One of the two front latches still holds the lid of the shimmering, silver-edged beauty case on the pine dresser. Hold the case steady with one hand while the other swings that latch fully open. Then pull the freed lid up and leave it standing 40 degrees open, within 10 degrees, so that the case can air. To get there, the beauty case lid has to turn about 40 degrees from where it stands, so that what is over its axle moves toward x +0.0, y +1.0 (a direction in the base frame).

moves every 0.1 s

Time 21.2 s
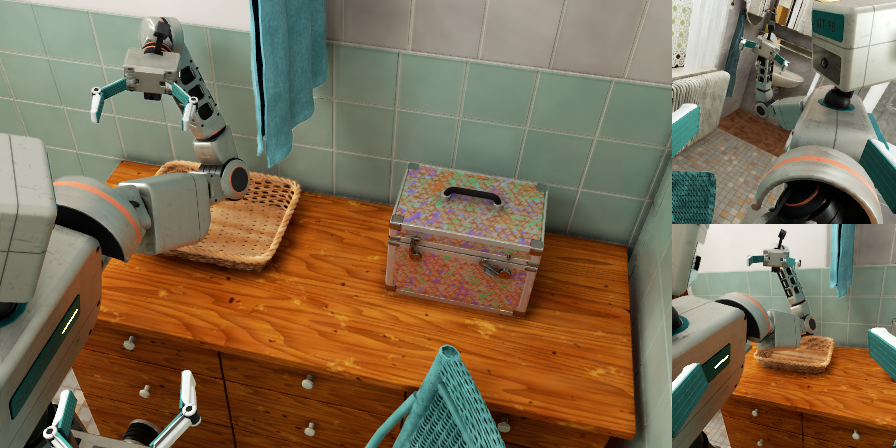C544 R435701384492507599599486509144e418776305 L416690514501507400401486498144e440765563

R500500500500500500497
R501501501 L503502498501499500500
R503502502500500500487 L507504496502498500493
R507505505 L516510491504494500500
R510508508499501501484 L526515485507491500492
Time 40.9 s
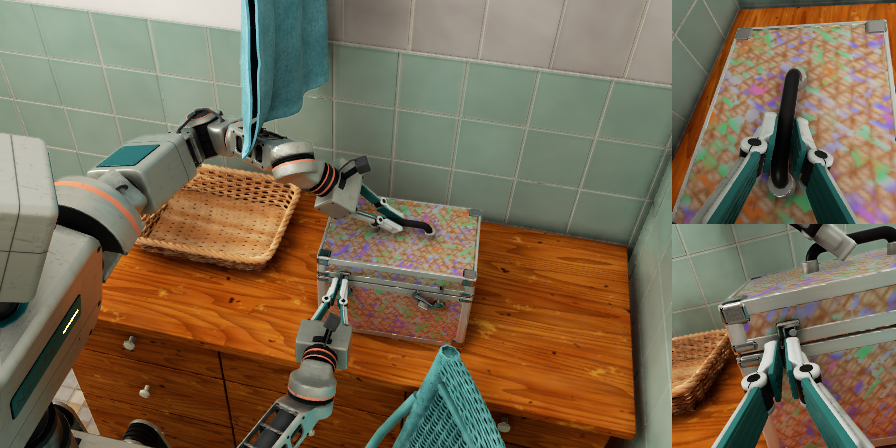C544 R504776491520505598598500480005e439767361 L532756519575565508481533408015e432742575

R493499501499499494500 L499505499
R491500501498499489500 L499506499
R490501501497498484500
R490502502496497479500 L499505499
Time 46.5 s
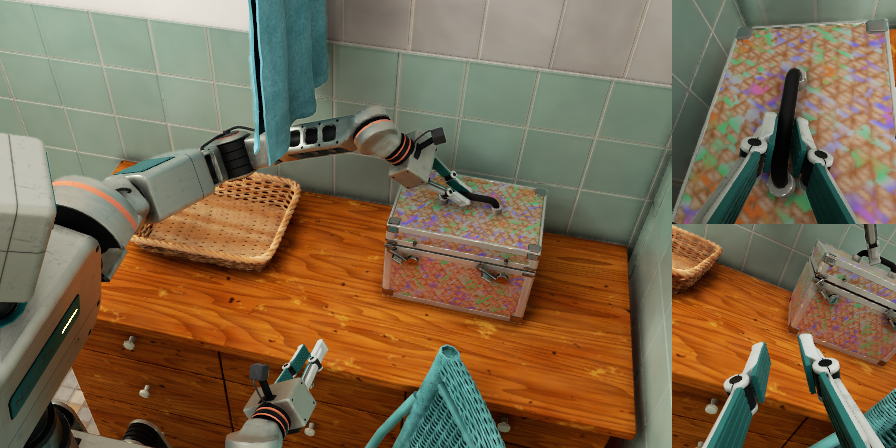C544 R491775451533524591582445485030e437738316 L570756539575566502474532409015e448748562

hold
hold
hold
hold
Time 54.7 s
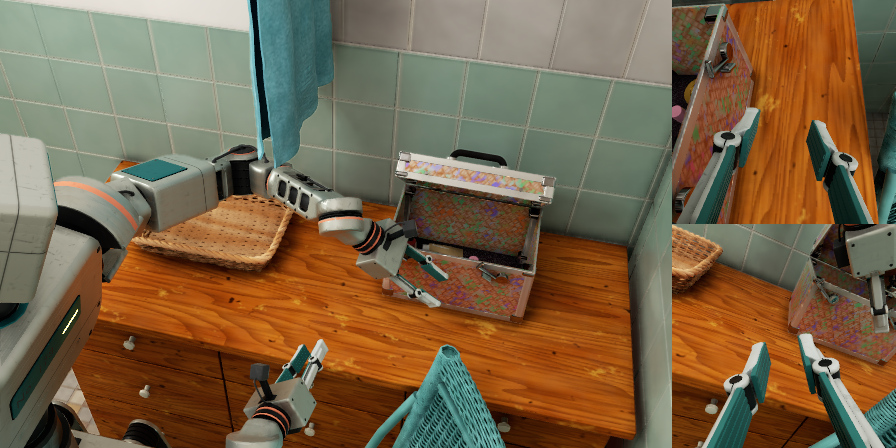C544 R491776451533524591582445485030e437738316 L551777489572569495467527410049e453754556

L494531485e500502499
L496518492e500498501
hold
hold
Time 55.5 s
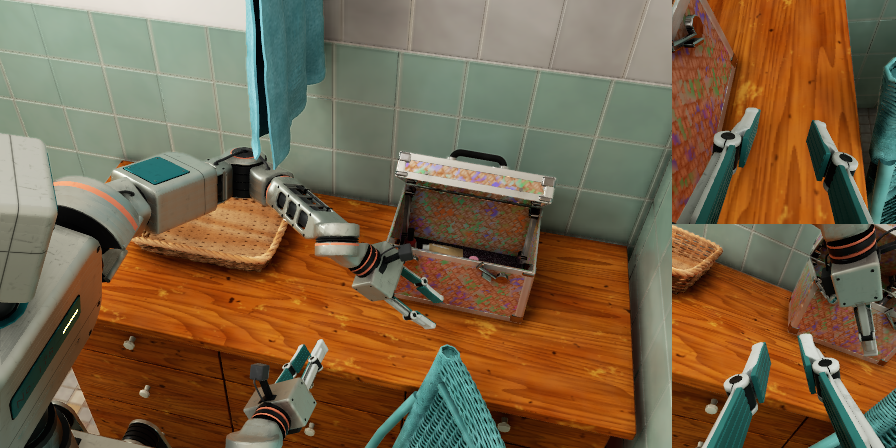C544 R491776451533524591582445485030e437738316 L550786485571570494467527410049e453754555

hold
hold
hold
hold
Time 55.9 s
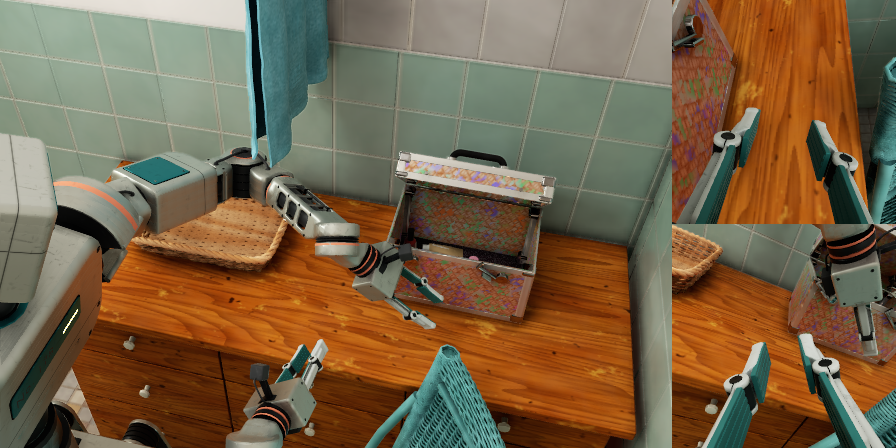C544 R491776451533524591582445485030e437738316 L550786485571570494467527410049e453754555

hold
hold
hold
hold
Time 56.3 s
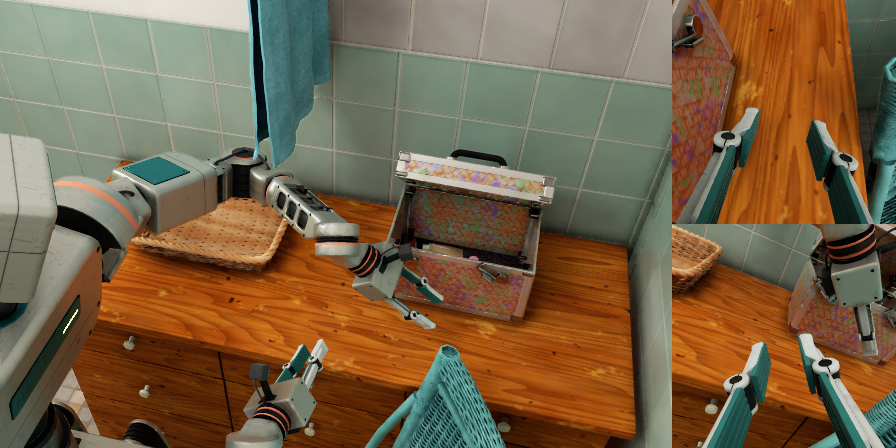C544 R491776451533524591582445485030e437738316 L550786485571570494467527410049e453754555

hold
hold
hold
hold
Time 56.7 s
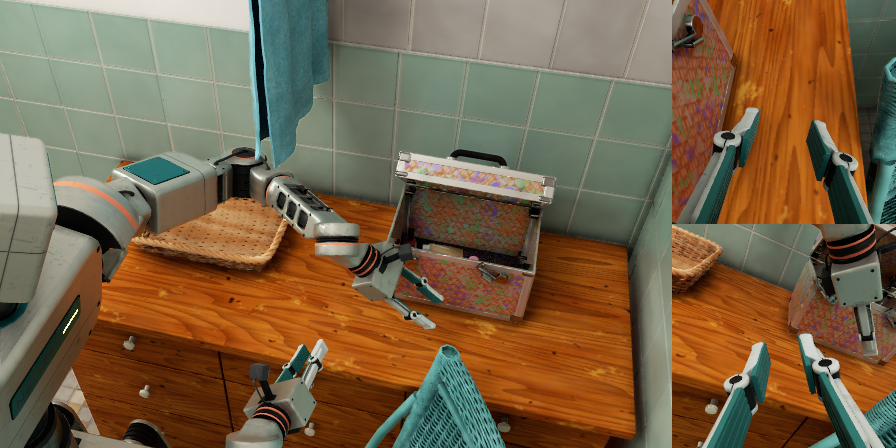C544 R491776451533524591582445485030e437738316 L550786485571570494467527410049e453754555

hold
hold
hold
hold
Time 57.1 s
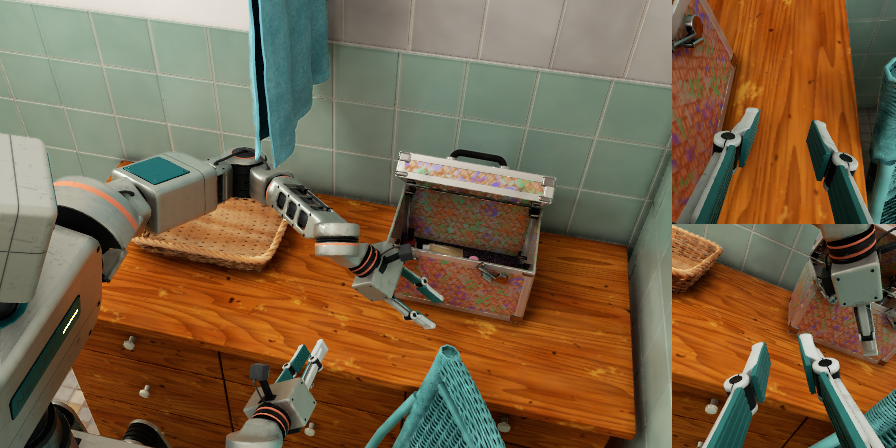C544 R491775451533524591582445485030e437738316 L550786485571570494467527410049e453754555

hold
hold
hold
hold
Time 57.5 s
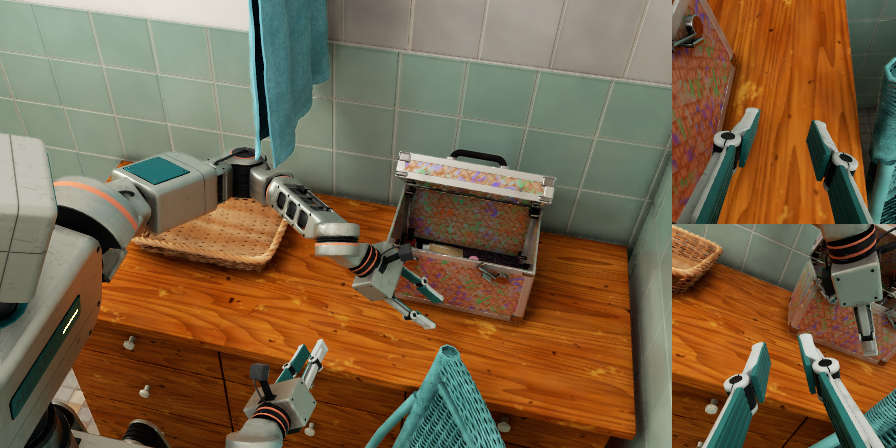C544 R491775451533524591582445485030e437738316 L550786485571570494467527410049e453754555

done
